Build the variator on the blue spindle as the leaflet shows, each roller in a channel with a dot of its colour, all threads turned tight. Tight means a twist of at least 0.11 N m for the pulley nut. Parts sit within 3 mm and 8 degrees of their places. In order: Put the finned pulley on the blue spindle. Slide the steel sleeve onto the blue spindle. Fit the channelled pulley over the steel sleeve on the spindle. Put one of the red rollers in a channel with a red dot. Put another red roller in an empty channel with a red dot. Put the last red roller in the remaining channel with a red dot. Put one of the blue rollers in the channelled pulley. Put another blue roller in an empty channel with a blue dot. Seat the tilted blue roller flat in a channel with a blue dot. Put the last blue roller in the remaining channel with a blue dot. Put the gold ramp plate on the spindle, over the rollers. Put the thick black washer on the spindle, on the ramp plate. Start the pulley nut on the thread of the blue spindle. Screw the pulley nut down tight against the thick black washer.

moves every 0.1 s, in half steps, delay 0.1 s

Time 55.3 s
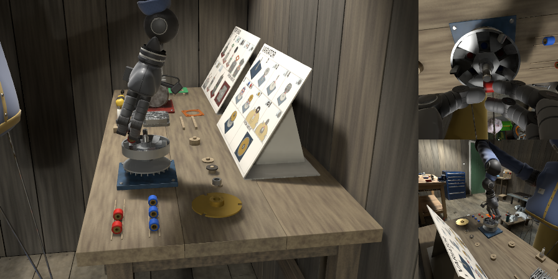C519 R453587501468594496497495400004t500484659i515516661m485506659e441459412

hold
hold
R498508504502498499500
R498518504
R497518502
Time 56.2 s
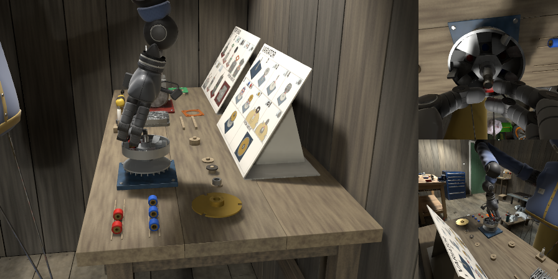C519 R453591501468595497498496400004t500484659i515516661m485506659e443462411

hold
hold
Rt500501499i500498499
Rt500500501i500499500
Rt500498500i500502500m500502500
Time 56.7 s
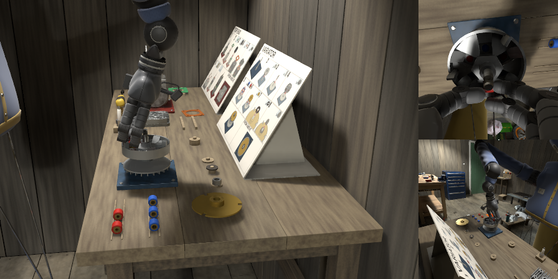C519 R453591501468595497498496400004t500484659i515516661m485506659e443462411

Rt500497500i500503500m500503500
Rt500496499i500505500m500507500
Rt500498500i500501500m500510501
hold
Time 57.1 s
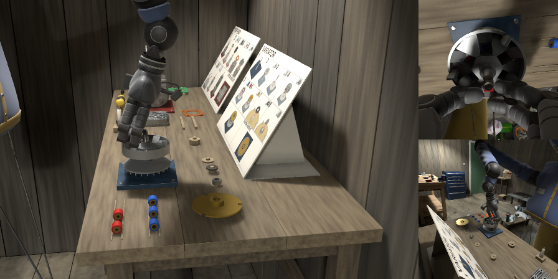C519 R453591501468595497498496400013t500480659i515519661m485512659e443462411

Rt500501500
R497492502m500503501
R497478502
R498456501t500496499i500504499m500505500
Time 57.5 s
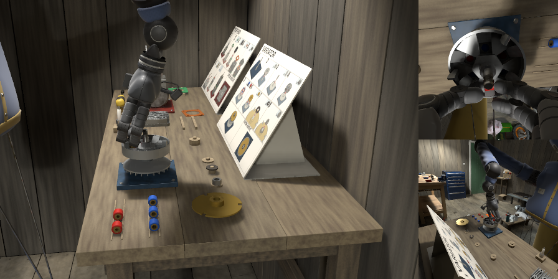C519 R453589501468595497498496400014t500481659i515518661m485517660e442461411

R498432501t500496500
R497432479501500497500e459458471
R496452442501498490500i500501500e442464442
R496476407502498485500
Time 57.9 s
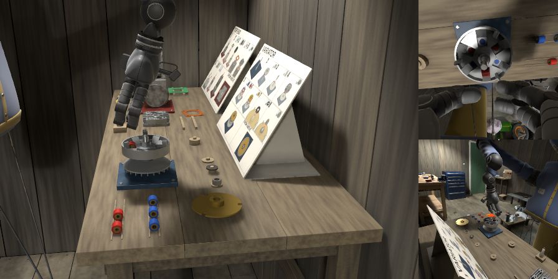C519 R452578495471596497498496400022t500477659i515522660m485521660e434453405

R496490395502498480500
R495496394500498481500
R495498398500498481500e417508408
R496500400500498481500e412514408
